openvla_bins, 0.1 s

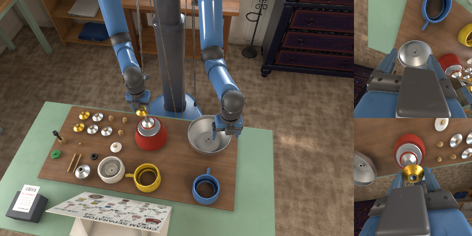R -159 -37 1161, 4 54 84, -98 -13 13, 57. L 194 68 1031, 4 55 84, -100 8 -1, 83. Base. Camera 1197, -4 -55 -84

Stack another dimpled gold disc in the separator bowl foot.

131 130 129 128 128 128 127 128 128 128 128 128 128 225 128 128 128
